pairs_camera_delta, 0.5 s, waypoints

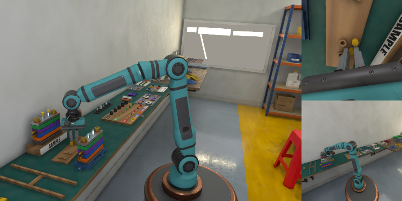R -404 208 1229, -6 94 33, -98 1 -22, 14. Base. Camera 1442, 6 -94 -32

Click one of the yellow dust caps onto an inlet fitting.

position x=+15 y=-48 z=-32 rotation rx=+0.0 ry=+0.0 rz=+0.1 grip=-13 | base forward=+0 left=+0 turn_left=+0.0
